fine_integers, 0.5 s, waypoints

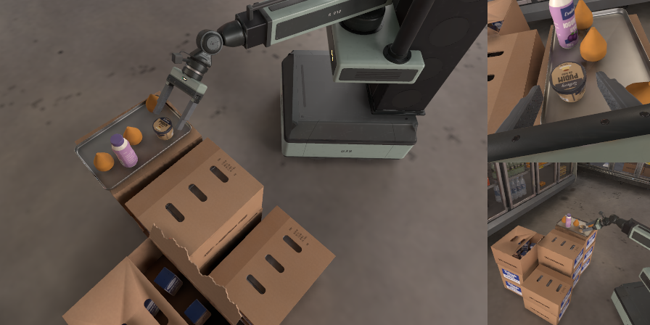R 680 419 574, 49 65 -58, 80 -60 1, 84. Camera 422 1033 1408, 2 -49 -87, -100 -3 -1
68037,41872,57443,-22145,-11201,-11558,8384

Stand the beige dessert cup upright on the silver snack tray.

65037,37502,60745,-19091,-12527,-11773,8384
